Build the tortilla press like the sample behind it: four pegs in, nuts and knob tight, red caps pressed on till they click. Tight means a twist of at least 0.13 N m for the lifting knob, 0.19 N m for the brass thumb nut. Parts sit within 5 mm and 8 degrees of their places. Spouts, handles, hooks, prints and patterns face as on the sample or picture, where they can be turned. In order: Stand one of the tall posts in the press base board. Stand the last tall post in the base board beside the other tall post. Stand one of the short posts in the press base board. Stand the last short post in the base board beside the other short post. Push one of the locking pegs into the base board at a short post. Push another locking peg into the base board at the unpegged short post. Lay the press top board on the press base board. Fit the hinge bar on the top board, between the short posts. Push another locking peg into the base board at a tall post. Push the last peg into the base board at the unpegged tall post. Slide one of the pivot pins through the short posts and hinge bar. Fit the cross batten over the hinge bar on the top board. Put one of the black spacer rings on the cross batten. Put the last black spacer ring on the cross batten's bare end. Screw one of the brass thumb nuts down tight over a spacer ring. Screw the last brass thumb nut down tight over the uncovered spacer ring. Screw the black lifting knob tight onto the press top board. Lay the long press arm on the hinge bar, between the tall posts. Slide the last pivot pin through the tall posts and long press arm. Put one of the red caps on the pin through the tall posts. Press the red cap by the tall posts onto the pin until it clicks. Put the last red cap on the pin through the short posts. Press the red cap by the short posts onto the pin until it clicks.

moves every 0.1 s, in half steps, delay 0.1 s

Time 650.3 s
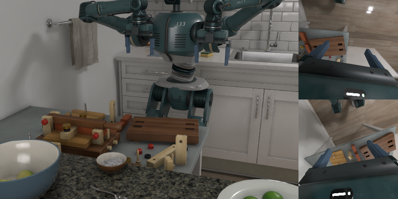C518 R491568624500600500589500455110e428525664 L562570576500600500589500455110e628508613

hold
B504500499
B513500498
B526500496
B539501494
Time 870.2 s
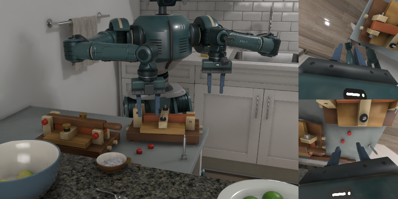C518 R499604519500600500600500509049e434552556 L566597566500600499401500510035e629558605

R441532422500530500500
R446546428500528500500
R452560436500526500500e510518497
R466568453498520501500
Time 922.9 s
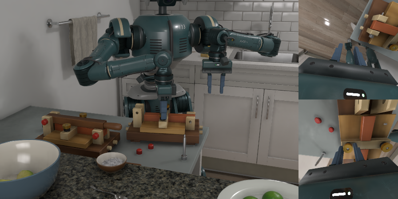C518 R514613540500600500494500600035e442574556 L567597566500600499401500510035e629558605

R500496500500432500500
R500498500500406500500
R500500500500392500500
R498500501500388500500
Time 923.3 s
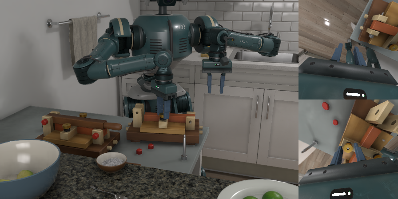C518 R514612540500600500444500583036e442572556 L567597566500600499401500510035e629558605

R497500500500386500500
R499500498500386500500
R500500500502386499500
R500500500502386499500
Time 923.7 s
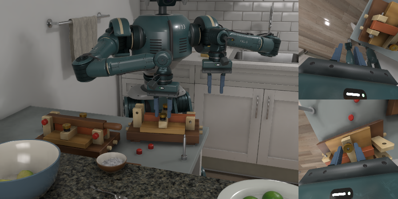C518 R514612540500600500401500516036e441570556 L567597566500600499401500510035e629558605

R500500500500386500500
R500500500500386500500
R501500502500386500500
R500500500500386500500
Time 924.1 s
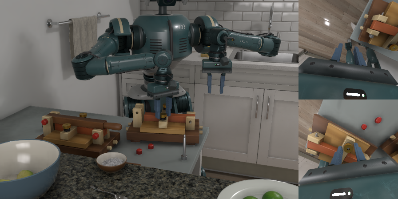C518 R514612540500600500422500438036e441568555 L567597566500600499401500510035e629558605

R500500500500386500500
R500500500500386500500
R500500500502386499500
R500500500502386499500
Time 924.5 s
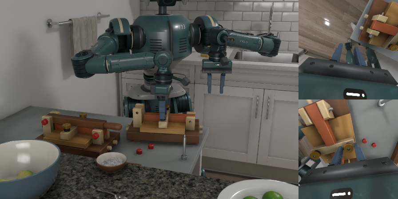C518 R514612540500600500493500400036e441566555 L567597566500600499401500510035e629558605

R500500500500386500500
R500500500500386500500
R500500500500386500500
R500500500500386500500
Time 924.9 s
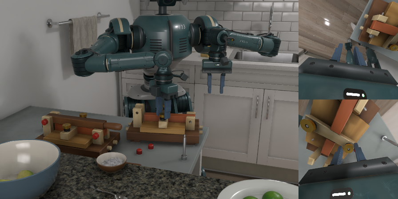C518 R514612540500600500576500435036e440564555 L567597566500600499401500510035e629558605

R500500500500384500500
R500500500500386500500
R500500500500386500500
R500500500500386500500
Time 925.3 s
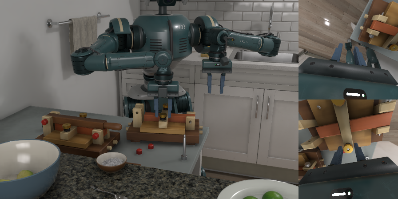C518 R514612540500600499600500501036e440563555 L567597566500600499401500510035e629558605

R500500500502386499500
R500500500501386502500
R499500498500390500500
R500500500500408500500
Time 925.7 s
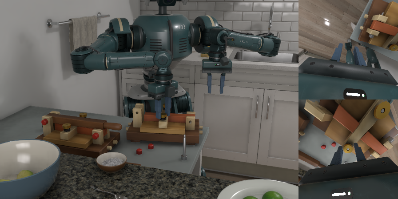C518 R514612540500600500567500574036e440562554 L567597566500600499401500510035e629558605

R500500500500434500500
R500500500500464500500
hold
R500502500500498500500
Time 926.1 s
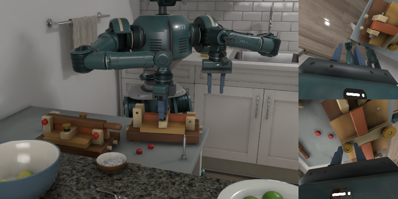C518 R514612540500600500532500595036e440561554 L567597566500600499401500510035e629558605

hold
R500500500500500500495
hold
R500500500500502500495
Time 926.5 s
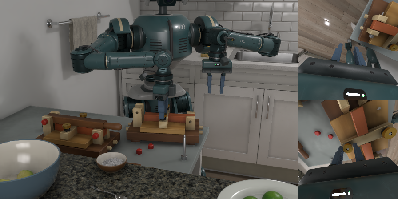C518 R514612540500600500531500595031e440561554 L567597566500600499401500510035e629558605

R500500500
R500500500500508500495
R500500500500534500500
R500502500500568500500
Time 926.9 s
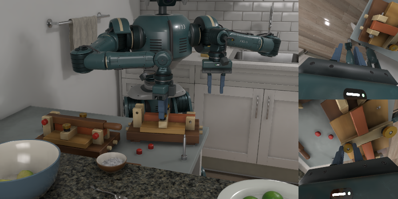C518 R514612539500600500536500593027e440561554 L567597566500600499401500510035e629558605

R500502500500594500500
R500502500500608500500e500500500
R500504500500614500500
R500504500500616500500
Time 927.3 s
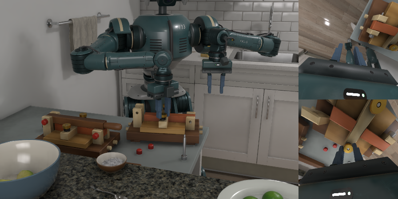C518 R514612539500600500587500549027e440562554 L567597566500600499401500510035e629558605

R500504500500616500500
R500504500500616500500
R500504500500616500500
R500504500500618500500
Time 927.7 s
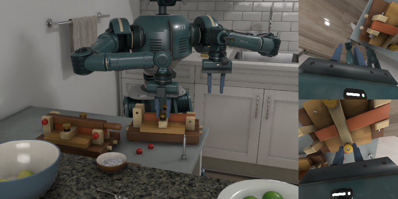C518 R514612539500600500591500458027e440564555 L567597566500600499401500510035e629558605

R500504500500618500500
R500506500500616500500
R500506500500616500500
R500506500500616500500
